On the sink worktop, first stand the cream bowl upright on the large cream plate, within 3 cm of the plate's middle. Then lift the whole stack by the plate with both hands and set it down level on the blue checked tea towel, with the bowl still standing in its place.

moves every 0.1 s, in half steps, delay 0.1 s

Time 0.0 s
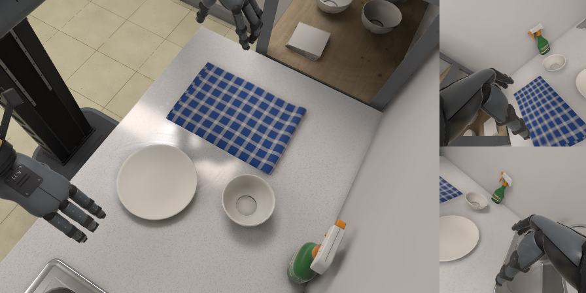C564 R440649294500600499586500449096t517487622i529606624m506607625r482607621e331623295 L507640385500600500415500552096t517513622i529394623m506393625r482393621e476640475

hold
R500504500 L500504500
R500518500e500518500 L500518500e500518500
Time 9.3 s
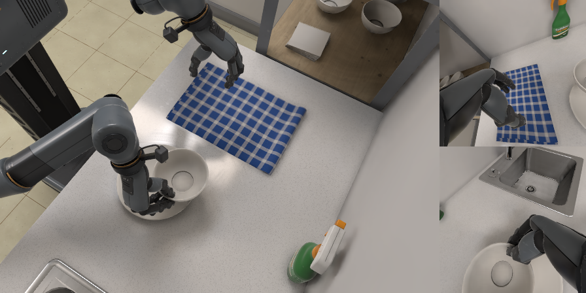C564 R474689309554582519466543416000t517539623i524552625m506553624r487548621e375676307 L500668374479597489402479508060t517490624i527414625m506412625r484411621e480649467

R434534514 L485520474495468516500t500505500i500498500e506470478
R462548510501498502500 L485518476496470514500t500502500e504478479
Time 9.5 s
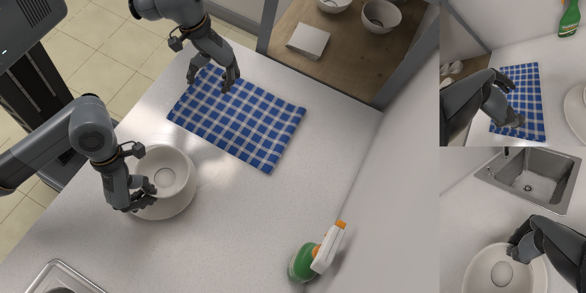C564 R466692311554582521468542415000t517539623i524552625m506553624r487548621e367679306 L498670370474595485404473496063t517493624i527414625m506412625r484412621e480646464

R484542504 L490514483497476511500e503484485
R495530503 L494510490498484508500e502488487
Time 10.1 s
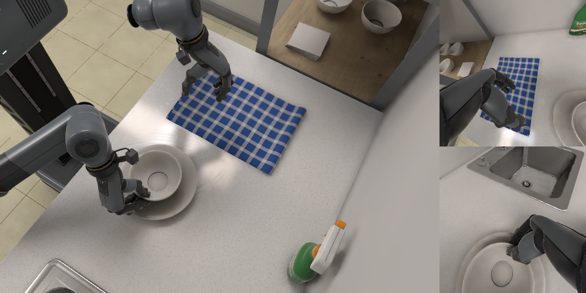C564 R463699311553582521468542415000t517539623i524552625m506553624r487548621e363681307 L496672367470593479407467484066t517494624i527412625m506412625r484412621e481643462

R500500500500500500500t504522490i499485493m500494497 Lt500498500i500501500m500503500r500503500
Rt501508497i500495498m500498499r500499499 L495502496499494503500t500492500i499506500m500508500r501508500
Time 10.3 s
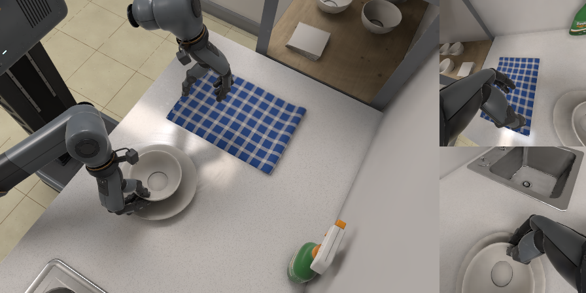C564 R464699311553582521468542415000t517538623i524552625m506553624r487548621e363681307 L497672367470593480407467484065t517494624i527413625m506412625r484412621e481643462

Rt500499500i500501500m500501500r500501500 L492506490498488505500t500489500i499510500m500512500r501512500e501490490
Rt500499500m500502500r500502500 L490512485499480510500t500489500i499510500m500512500r501512500e501484490
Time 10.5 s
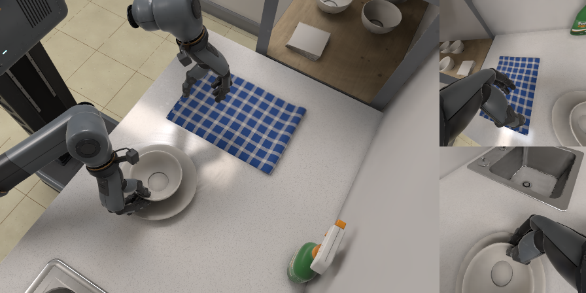C564 R464699311553582521468542415000t517537623i524553625m506553624r487549621e363681307 L496673366469593478409465480053t517488624i527418625m506419625r484419621e481643461

R500496500t500499500i500502500m500502500r500502500 L487516480498474513500t500490500i499511500m500510500r501510500e501490481
R499484494t500499500i500502500m500502500r500503500 L485518476496472514500t500492500i499506500m500505500r500505500e501494477
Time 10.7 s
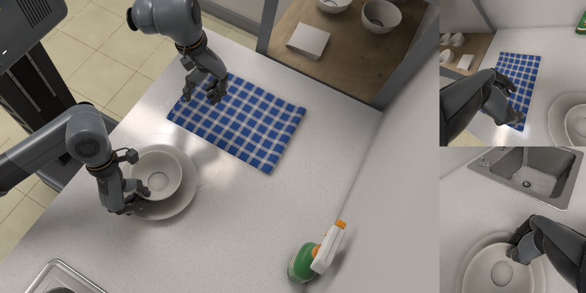C564 R464699311553582521468542415003t517536623i524554625m506555624r487550621e363681307 L494675364467591474413460471040t517482624i526424625m506426625r485426621e481641459

R496470489t500495500i501509501m500505500r499507500 L486518476496470514500t500498500i500505500m500503500r500503500e500492479
R490462483504498503500t500489500i501513499m500511500r499513500 L485518476497470515500t500501500m500501500e499500478
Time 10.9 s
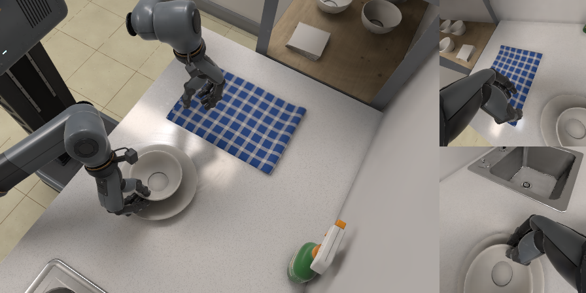C564 R463696310553582521468542415006t517534623i524557626m506557624r487553621e364680306 L493677361466589469419455462034t517478624i526428625m506428625r485428621e481641456

R487462477508498507500t500485500i501513499m500513500r499515500 L483520477495470516500t500497499i500504499m500502500e498510480
R484476472516496512500t500491500i501509499m500510500e500476484 L485526476494470515500t500498500i500501500m500501500
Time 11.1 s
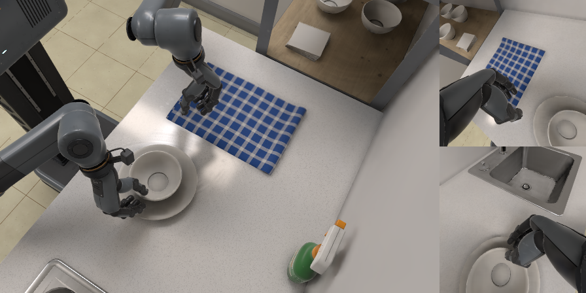C564 R462692308551583524468544416023t517526623i525566625m506565624r486563621e364678305 L490679358464586463427450454033t517479624i526430625m506429625r485429621e481642454

R482490471522494515500t500497500r499508500e492468477 L485528476496470514500
R480498472526494518500e489464476 L485534476497470515500i500499500
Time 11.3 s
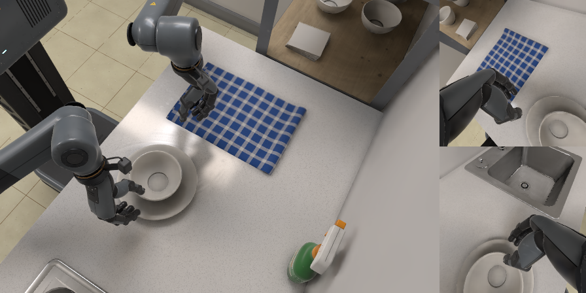C564 R460691305546583532467549419032t517522623i526570625m506570624r486568621e363675302 L489682356464583458436445446031t517477624i526430625m506430625r485429621e480644452

R481504474528494517500e491464480 L485540476497472515500
R486518478527492515500e493468483 L487548480498476513500
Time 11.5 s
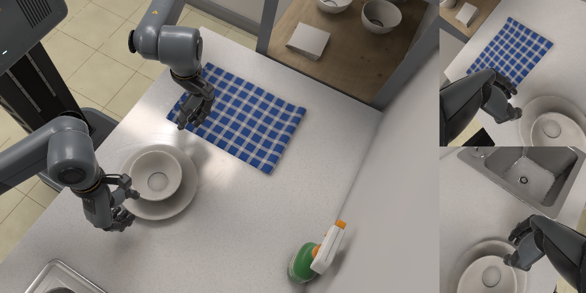C564 R457691302540582542465555424031t517523623i526571625m506570624r485570621e362671300 L487686353464581453446441440031t517477624i526430625m506430625r485429621e480647449

R490528483524492514500e495472487 L490554485498478508500
R493530488518496513500e500478491 L492548490497484506500
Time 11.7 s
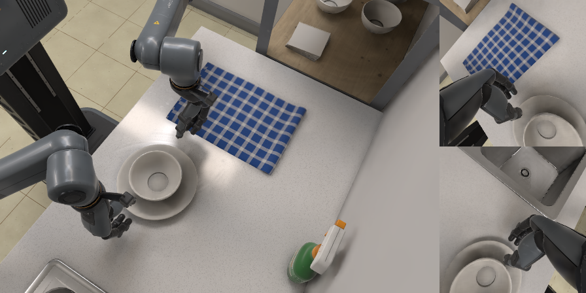C564 R456694301534579550464560429031t517523623i526571625m506570624r485570621e361668299 L486692351466579450453439436031t517477624i526430625m506430625r485429621e479650448

R496526493512498509500e503488496 L494538494498488505500
R498514497e502496499 L495520496
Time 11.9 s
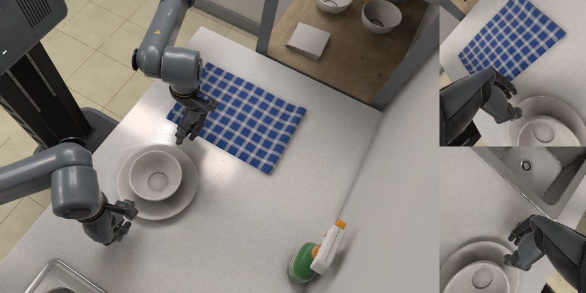C564 R455697300531578555463563432031t517523623i526571625m506570624r485570621e362666298 L485697350466578447457437435031t517477624i526430625m506430625r485429621e479652448

hold
R498498501500500500500
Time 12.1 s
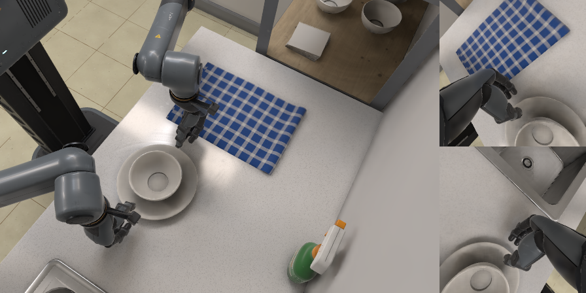C564 R455698300530578555463563432031t517523623i526571625m506570624r485570621e362666298 L485698349466578447458437434031t517477624i526430625m506430625r485429621e479653448

L501500502
L501500502498500501500
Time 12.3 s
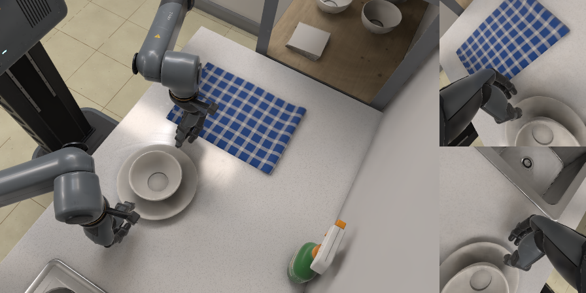C564 R455697300530578555463563432031t517523623i526571625m506570624r485570621e362666298 L485698350466578447458437434031t517477624i526430625m506430625r485429621e479653448

hold
R503506505e499496498 L496506497500500500500
